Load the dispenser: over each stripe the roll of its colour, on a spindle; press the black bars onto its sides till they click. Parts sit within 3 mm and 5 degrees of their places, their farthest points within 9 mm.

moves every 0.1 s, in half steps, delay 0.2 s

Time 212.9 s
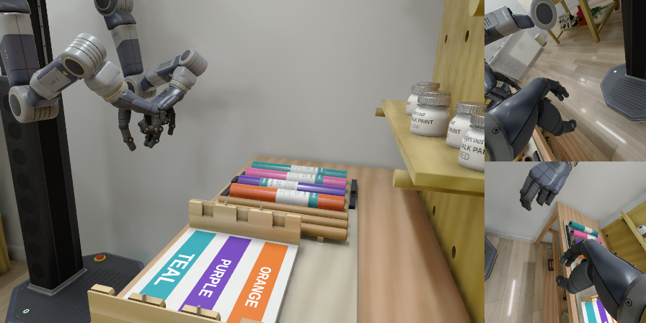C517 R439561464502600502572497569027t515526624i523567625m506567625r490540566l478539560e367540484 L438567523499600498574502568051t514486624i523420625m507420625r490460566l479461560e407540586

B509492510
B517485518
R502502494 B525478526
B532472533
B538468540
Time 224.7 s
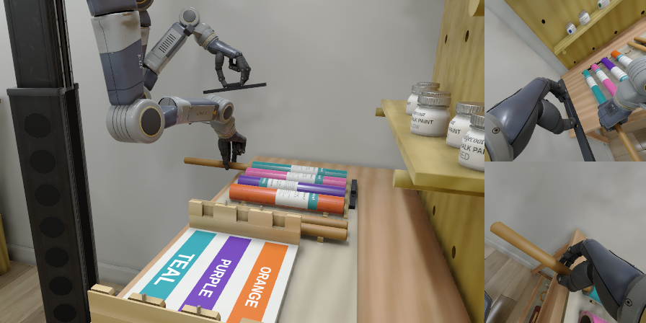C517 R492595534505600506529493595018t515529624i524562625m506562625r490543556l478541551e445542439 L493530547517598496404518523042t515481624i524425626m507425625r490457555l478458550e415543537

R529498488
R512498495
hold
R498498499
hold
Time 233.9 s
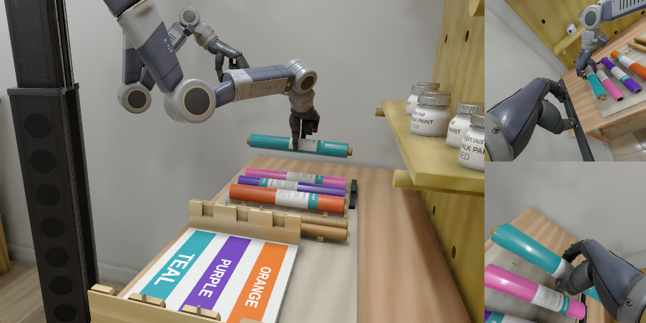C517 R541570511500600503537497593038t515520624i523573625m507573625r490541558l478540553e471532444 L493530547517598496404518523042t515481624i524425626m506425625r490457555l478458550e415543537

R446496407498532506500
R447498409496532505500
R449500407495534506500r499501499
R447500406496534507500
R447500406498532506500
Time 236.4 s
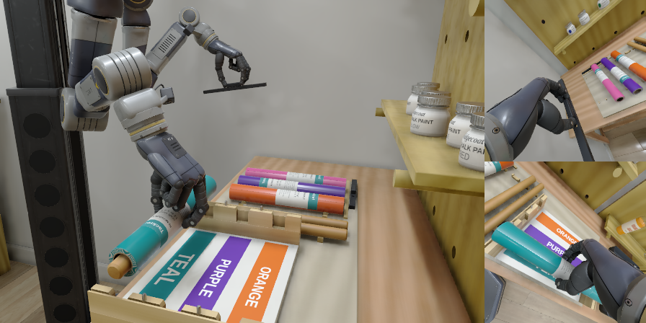C517 R472572390481598506593521471037t515521624i523573625m507573625r489542556l478542551e413539450 L493530547517598496404518523042t515481624i524425626m506425625r490457555l478458550e415543537

hold
hold
hold
R502506504499500502500
R503514505497498500500
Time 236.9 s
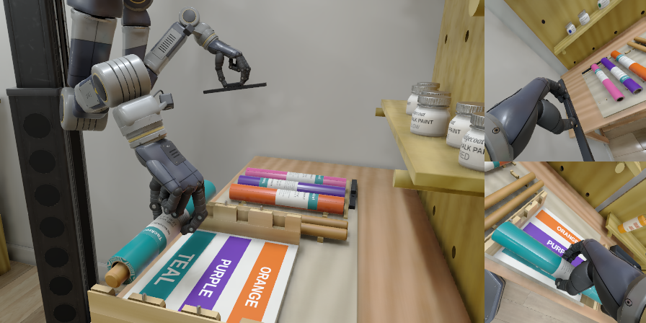C517 R471574389480598507593521471037t515521624i523573625m507573625r489542556l478542551e413539450 L493530547517598496404518523042t515481624i524425626m506425625r490457555l478458550e415543537

R502522504497498500500
R500526503
R497526500
R495524496
R497516495 Lt500481496i498510498m501508498
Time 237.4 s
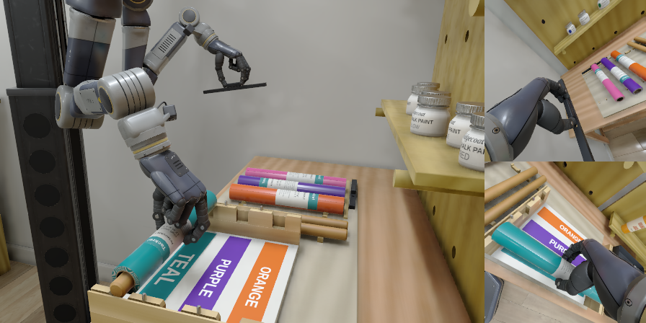C517 R472580390480598505593521471037t515521624i523573625m507573625r489542556l478542551e410537451 L493530547517598496404518523042t515481624i524425626m506425625r490457555l478458550e415543537

R497510492
hold
R498500499
R500502506
R501506508
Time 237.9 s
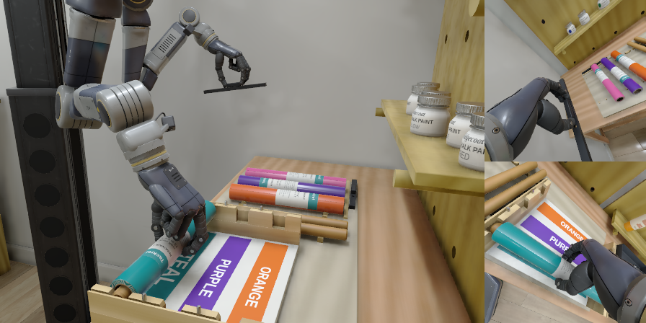C517 R472583389480598505593521471037t515521624i523573625m507573625r489542556l478542551e410538451 L493530547517598496404518523042t513481624i523425626m507425625r490457555l478458550e415543537

R501510508
R499512504
R498508499 Lt503481496
hold
R498500499
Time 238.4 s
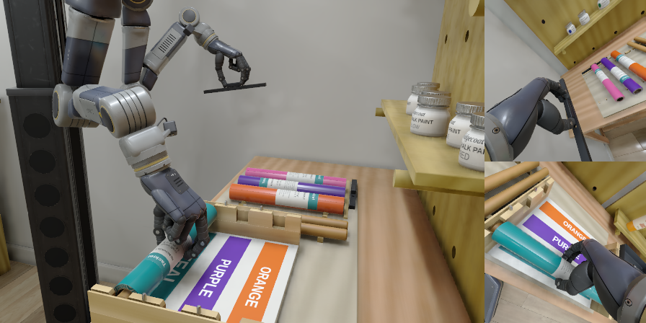C517 R472586390480598505593521471037t515521624i523573625m507573625r489542556l478542551e409537451 L493530547517598496404518523042t513481624i523425626m507425625r490457555l478458550e415543537

hold
hold
hold
R497492500
R497488500
R498490499
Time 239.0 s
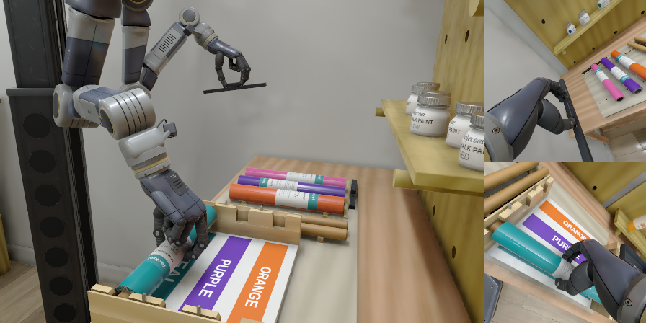C517 R472586390480598505593521471037t515521624i523573625m507573625r489542556l478542551e409537451 L493530547517598496404518523042t514481624i523425626m507425625r490457555l478458550e415543537

R498496496
R497504497
R498508499
R499506502
hold
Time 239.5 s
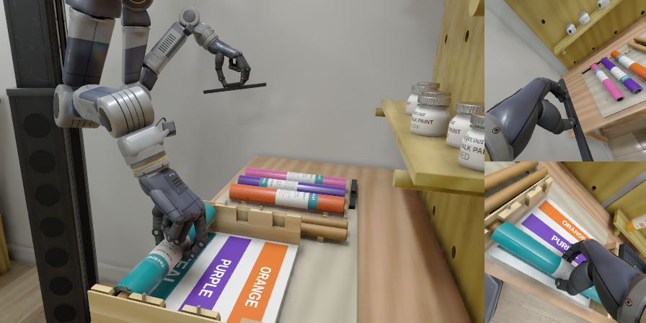C517 R472586389480598505593521471037t515521624i523573625m507573625r489542556l478542551e409537451 L493530547517598496404518523042t514481624i523425626m507425625r490457555l478458550e415543537

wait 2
R498500499t500510498i500495499m499495499
Rt499500500i500499500m500499500
Rt500499500i500502500m500501500
Rt500498500i500503500m500503500
Rt500497500i500504500m500504500
Rt500496500i500504500m500504500r500499502l500499501 Lt503481496
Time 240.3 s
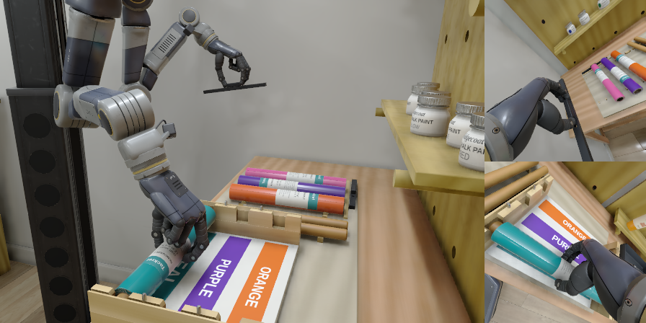C517 R472587389480598505593521471041t515518624i524575625m507574625r489542556l478542551e409537451 L493530547517598496404518523042t514481624i523425626m507425625r490457555l478458550e415543537

Rr501497503l500500503
Rr500499506l500499503
R499490502r500499504l501498506
R499476502r500500503
R499460502500498500500r500500502l500500503
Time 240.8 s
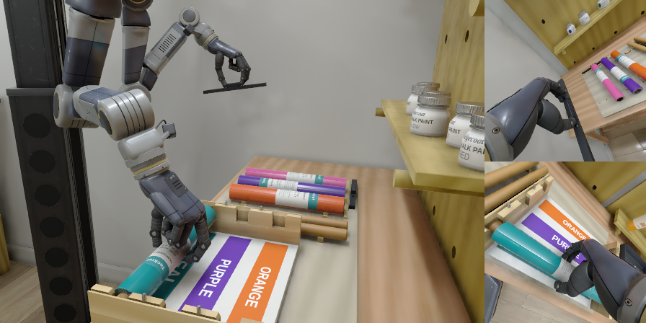C517 R472586389480598505593521471049t515514624i524579625m507579626r490540561l478540555e409537451 L493530547517598496404518523042t515481624i523425626m507425625r490457555l478458550e415543537

R500446500500496500500r500500502l500500502
R503448505500490500500r500500502
R508458509500480500500r500500502
R512466513502472501500r500500502l501500501
R512468516502468501500
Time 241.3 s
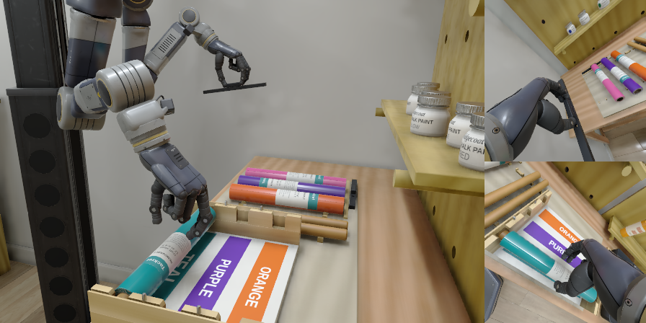C517 R473574390480598503596520479050t515514624i524579625m507579626r490540565l478539559e413539449 L493530547517598496404518523042t515481624i523425626m507425625r490457555l478458550e415543537

R511470515500472500500
R508480509500480500500
R503488505500488500500
hold
hold
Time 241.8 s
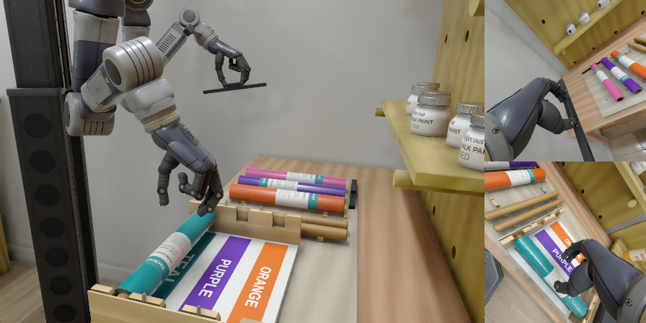C517 R476567393479598498598521501050t515514624i524579625m507579626r490540566l479539560e418541446 L493530547517598496404518523042t515481624i523425626m507425625r490457555l478458550e415543537

hold
R505502507500494500500t500509500i500492500m500491500
R514502518500488500500t500503500i500499500m500498500
R526504531500478503500t500509499i500496500m500496499r500500499l500500499
R537506543499470502500t500504500i500495500m500494500r500501500l500499500
R543506548500466500500i500495500m500495500l500499500
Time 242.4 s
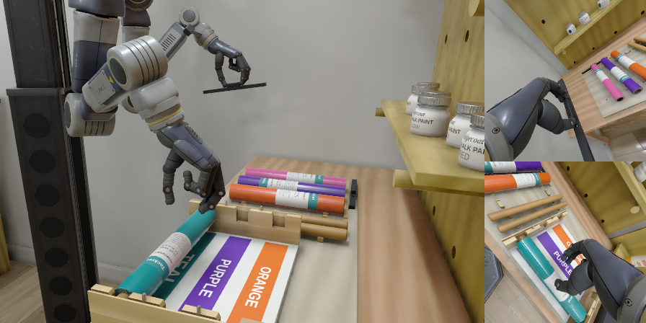C517 R478568396479598497597522508041t515519624i524575625m507574626r490540566l479539560e418541445 L493530547517598496404518523042t515481624i523425626m507425625r490457555l478458550e415543537

R543508548502464501500t500502500i500495500m500495500r500500501l500500501
R543508548500464500500t500503500i500498500l500501500
R542506550500464500500t501510498i499495499m500495498r500500498l500501498
R542506550500464500500t500501500i500499500m500499500r500500499l501500500
R544506550500464500500t500506498i500495499m500496499r500500499l501500499
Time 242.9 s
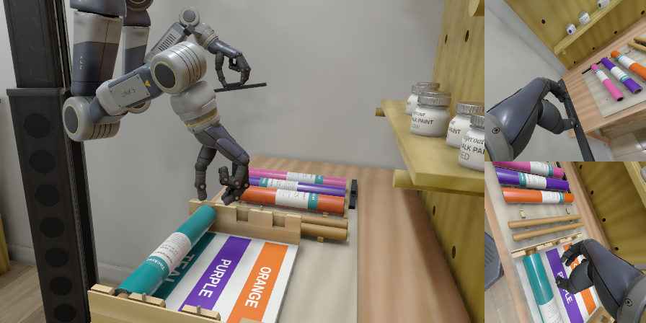C517 R491570409480597489589523540029t515525624i524569625m506568625r490540566l478539560e422542440 L493530547517598496404518523042t515481624i523425626m507425625r490457555l478458550e415543537

R544506550500464500500t499497501i501501500m500502501r500500501l500500501
R543506548502464501500
R540508548502464501500i500502501
R543506548500464500500
R543506548500464500500
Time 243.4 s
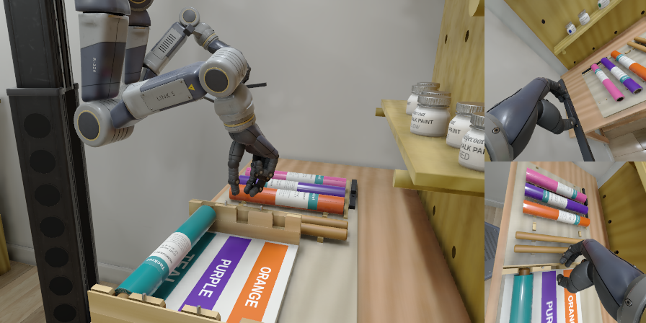C517 R502572421483597483572524566024t515527624i524567625m507567625r490540566l478539559e430543438 L493530547517598496404518523042t515481624i523425626m507425625r490457555l478458550e415543537

R542506550500464500500
R540508548500466500500
R540510546501466498500
R535524539503472500500 Lt501481496i500509499m499508498
R526540528500480500500
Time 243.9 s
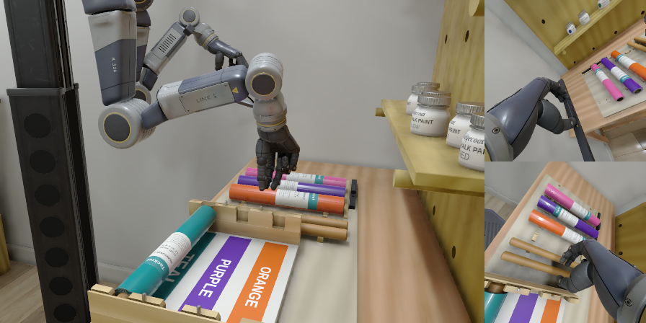C517 R516574436490597477542525587026t515526624i524567626m507568625r490540566l478539560e444542436 L493530547517598496404518523042t515481624i523425626m507425625r490457555l478458550e415543537

R512542516500488500500
R503534505
R499520502501498498500 Li498511498
Lt503481496i497517497m501505500
hold
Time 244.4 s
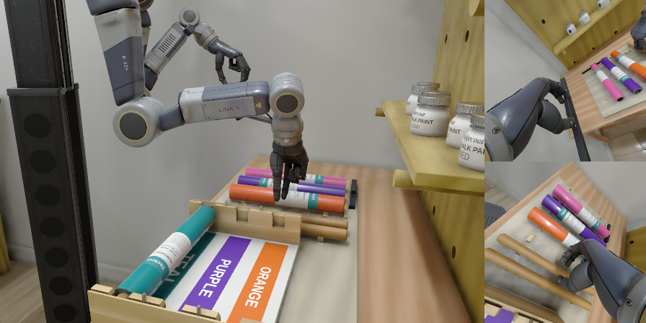C517 R521583441492597477529525592026t515526624i524567626m507568625r490540566l478539560e447542436 L493530547517598496404518523038t514479624i525423626m506429624r490457555l478458550e415543537

hold
hold
R497512497
R497528497
R496536499 Lt504480495m500502499
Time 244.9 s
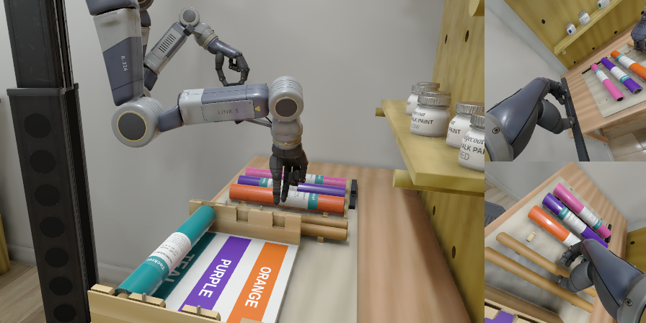C517 R521585442493597477529524593026t515526624i524567626m507568625r490540566l478539560e447542436 L493530547517598496404518523037t513479624i525423626m506431625r490457555l478458550e415543537

R497538500
R498532499
R498524499
R497512500
hold
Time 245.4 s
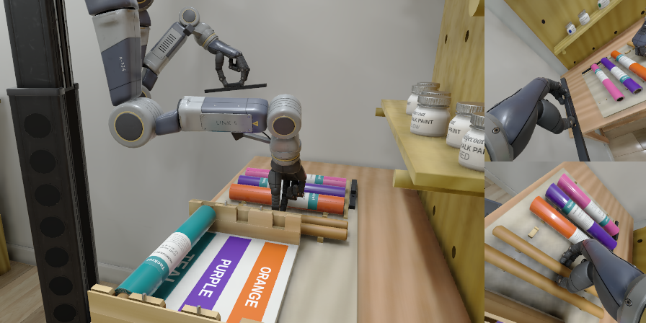C517 R521594441493597477528524593026t515526624i524567626m507568625r490540566l478539560e446542436 L493530547517598496404518523037t514479624i525423626m506431624r490457555l478458550e415543537

hold
hold
Rt500505500i500495500m500496500
Ri500494500m500495500 Lt505480495
Rt500505500i500494500m500495500
Rt500501500i500498500m500499500
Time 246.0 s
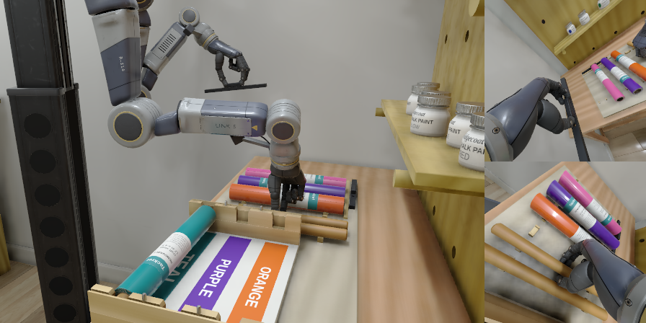C517 R521595441493597477529524593022t515528624i524565626m507566625r490540566l478539560e445542436 L493530547517598496404518523037t514479624i525423626m506431624r490457555l478458550e415543537

Rt501509497i499495498m500497498r500500499l501500499
R498500499t502516495i499492497m499494497r500500497l501500497
R498498499t502521493i498489496m499491496
R500482500r500500497l501500497
R499466502r500500497l501500498
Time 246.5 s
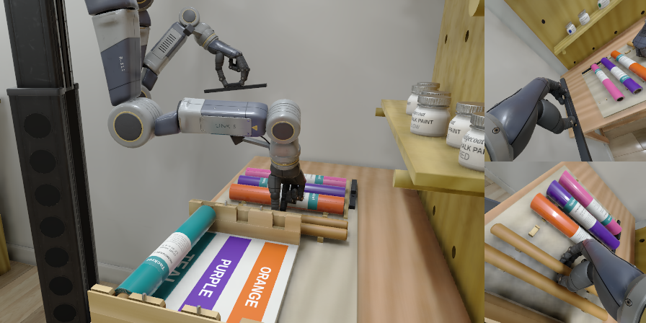C517 R521595441493597477529524593019t515530624i524563626m506564625r490540565l479539559e445542436 L493530547517598496404518523037t515479624i525423626m506431624r490457555l478458550e415543537

R489446509501502498500l500500498
R477432520r500500497l500500498
R457446540504500498500
R441470558508498497500r500501497l500501498
R432488565510500498500
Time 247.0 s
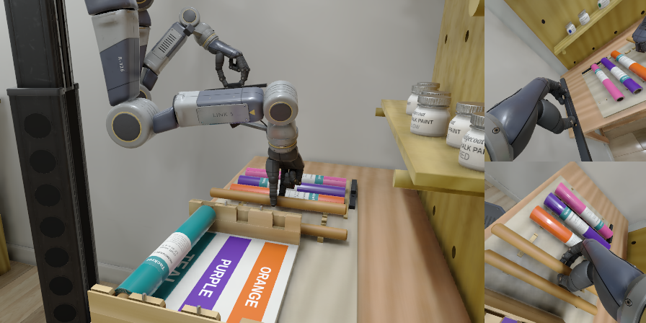C517 R519584443493597478530523593018t515531624i523563626m506564625r490540560l479539555e444542436 L493530547517598496404518523037t515479624i525423626m506431624r490457555l478458550e415543537

R429496568510500498500
R428500570510500498500r500501498l500501498
R428500570510500498500
R429500568510500498500 Li496517496m501501500
R429498568511500496500r499502499
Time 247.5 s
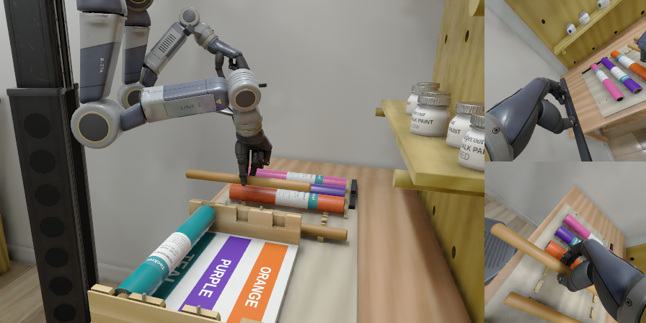C517 R501581462496599486530515594018t515531624i523563626m506564625r490541557l478541552e425542435 L493530547517598496404518523037t515479624i525423626m506431624r490457555l478458550e415543537

R429498568511500496500
R428500570510500498500
R428500570510500498500 Lt502481496
R429498568510500495500
R428498567510500495500e462480480
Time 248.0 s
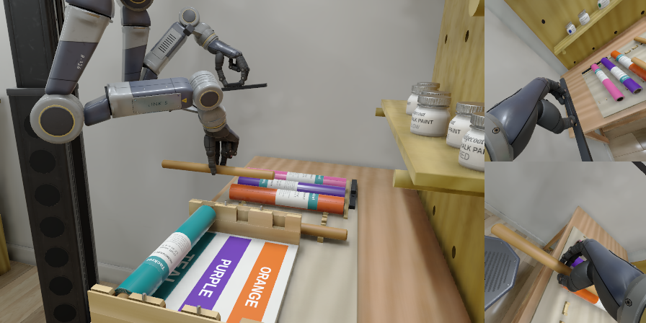C517 R481581482499600495530505595018t515531624i523563626m506564625r490543556l478541551e408538428 L493530547517598496404518523037t516478624i523422626m506431624r490457555l478458550e415543537

R428502567510500498500
R437514562510500498500
R448530553508500497500
R468544533507500498500
R485554517
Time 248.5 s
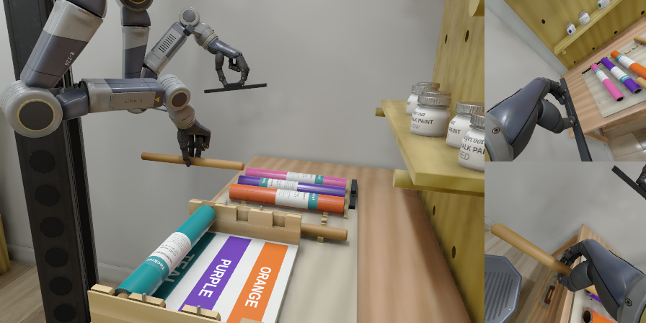C517 R463582501502600503530496595018t515531624i523563626m506564625r490543556l478541551e399534423 L493530547517598496404518523037t515478624i523422626m506431624r490457555l478458550e416543538

R498548506
R503534500 L498500499
R501518498
hold
Lt501481495
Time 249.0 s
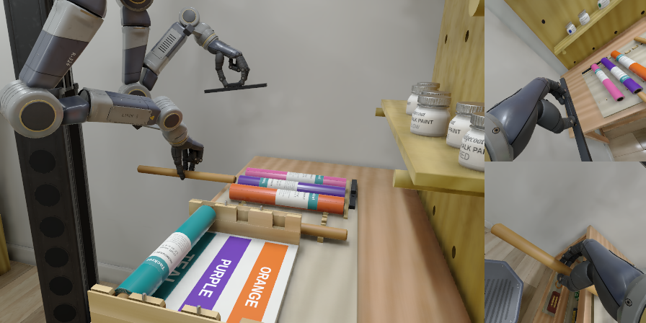C517 R459595506502600506530493595018t515531624i523563626m506564625r490543556l478541551e400534422 L493530547517598496404518523037t515478624i523422626m506431624r490457555l478458550e415543537

hold
hold
R508498494
R518498489502500501500
R523498489
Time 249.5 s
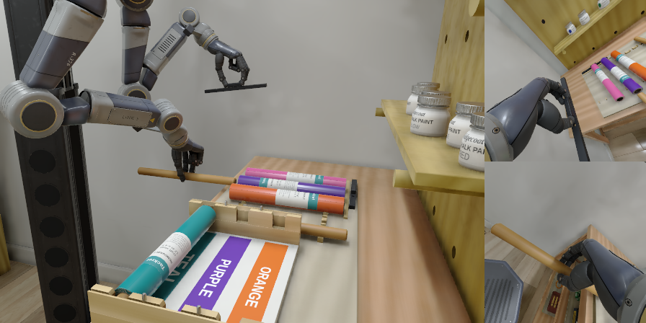C517 R459595506502600506530493595018t515531624i523563626m506564625r490543556l478541551e400534422 L493530547517598496404518523037t514478624i523422626m506431625r490457555l478458550e415543537

R521498492
R512498495
hold
hold
Lt504481496
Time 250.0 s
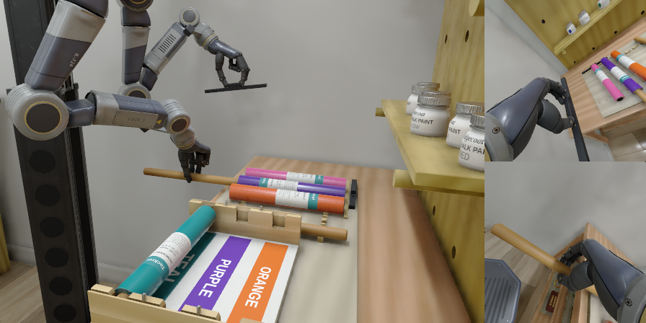C517 R464595504502600507530493595018t515531624i523563626m506564625r490543556l478541551e402535423 L493530547517598496404518523037t513478624i523422626m506431625r490457555l478458550e415543537

R501498498
R511498496
R524498491
R542500486
R560500480
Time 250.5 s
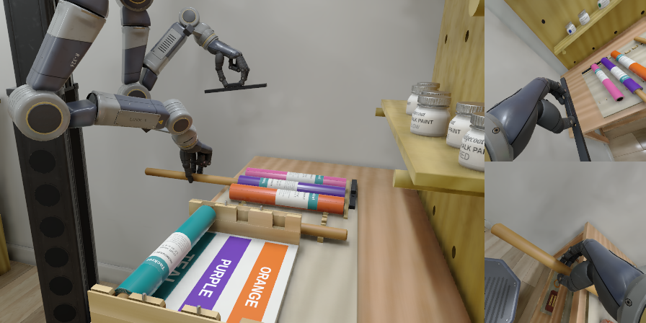C517 R466595504502600507530493595018t515531624i523563626m506564625r490543556l478541551e403535423 L493530547517598496404518523037t514478624i523422626m506431625r490457555l478458550e415543537

R571498477
R574498477
R572500478
R567498479
R549498484
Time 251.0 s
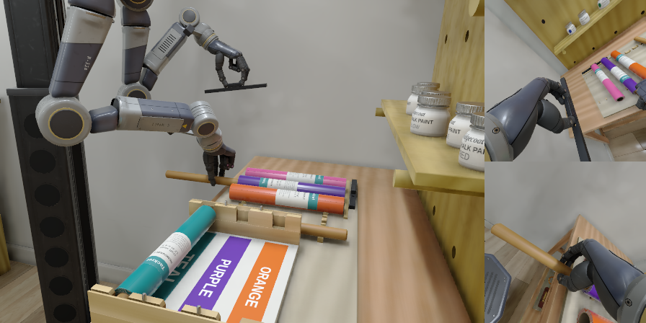C517 R484595498502600507530493595018t515531624i523563626m506564625r490543556l478541551e412539427 L493530547517598496404518523037t514478624i523422626m506431625r490457555l478458550e415543537

R529498488
R511498494
R501498498
Rt501519494
hold
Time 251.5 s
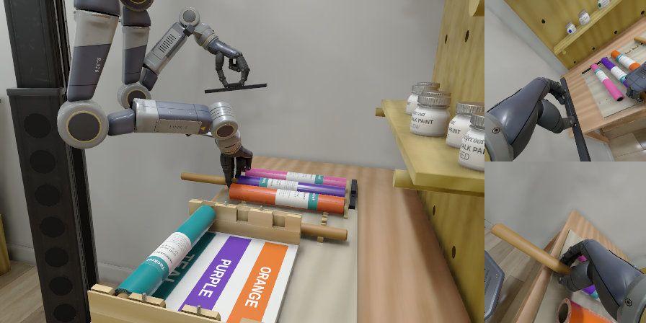C517 R494595495502600507530493595018t515531624i523563626m506564625r490543556l478541551e420542431 L493530547517598496404518523037t514478624i523422626m506431625r490457555l478458550e415543537

Rt501514496i499491498m500493498
Rt501505499i500497499m500498499
Rt501499500i500501500m500501500
Rt500498500i500502500m500502500
Rt500497500i500503500m500503500
